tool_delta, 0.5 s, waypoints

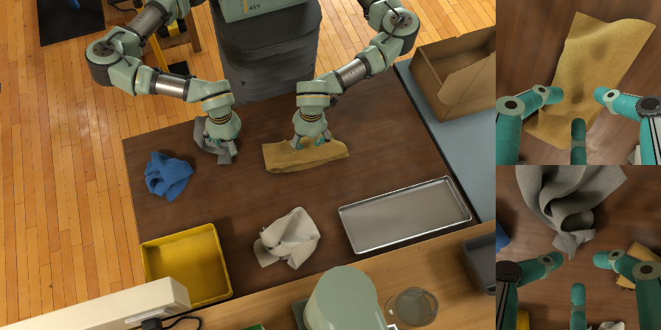R -137 1051 555, 0 100 0, 99 0 -11, 39, tips 0 -28 147, 24 14 146, -24 14 147. L 96 1085 573, 0 100 0, 94 0 -34, 40, tips 0 28 146, 24 -14 146, -24 -14 147. Base. Camera 1953, -7 91 42, 100 7 0

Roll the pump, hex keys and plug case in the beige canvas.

R485555510500500536501t500500500i500500500m500500500 L509536499500500428501i500500500m500500500 B500500500
